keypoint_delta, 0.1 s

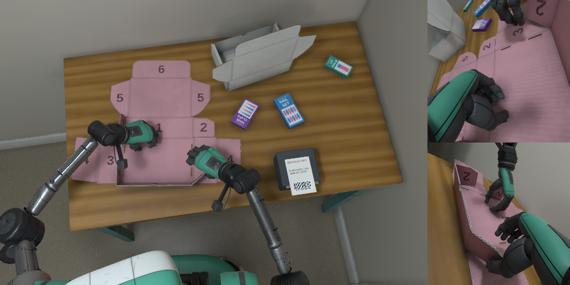R -49 1256 331, -24 96 16, -77 -29 57, 47, tips 15 15 124, 21 77 125, 4 76 126, -12 77 122, -28 79 109. L -229 1293 415, -6 100 -3, -90 -6 -43, 21, tips 15 -28 124, 21 -63 125, 4 -65 125, -12 -66 122, -28 -69 109. Base. Camera 2111, 0 95 31, 100 0 0

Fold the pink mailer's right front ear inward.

R468495526512499491507511472t500503500i500500500m500501499l500500500 L498523502482496490505501501t500500500i500481503m500493503r500500500l500500500 B500500500
